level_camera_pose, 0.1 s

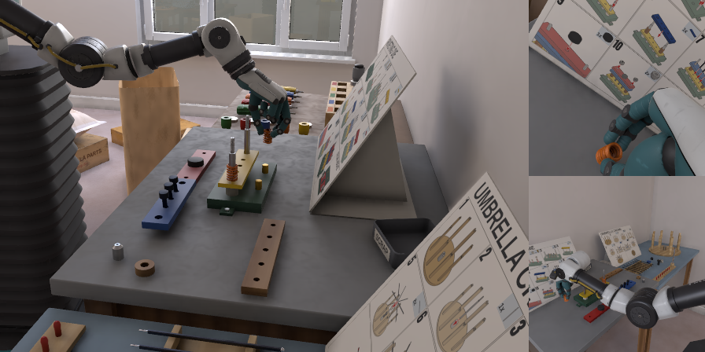R 19 360 1090, -1 100 0, 99 1 -16, 14, tips 14 32 124, 23 60 125, 6 61 125, -10 42 56, -22 42 51. Base. Camera 1232, 1 40 92, 100 -3 0
R505590523499600500599501484014t500500500i500500500m500500500r500500500l500500500 B500500500

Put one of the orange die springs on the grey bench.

R505598523499600500599501484000t500508498i500496499m500496498
